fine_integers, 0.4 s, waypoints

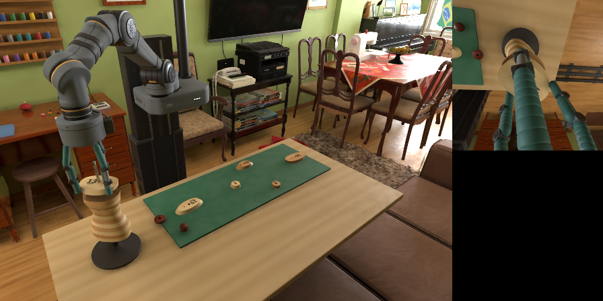R 503 -411 1063, 1 0 -100, 75 -66 1, 82. Base. Camera 1224 -502 1526, -71 51 -49, 58 81 -1
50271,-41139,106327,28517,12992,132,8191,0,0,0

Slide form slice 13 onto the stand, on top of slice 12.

50199,-41134,104293,28501,13012,116,9311,2,-17,1
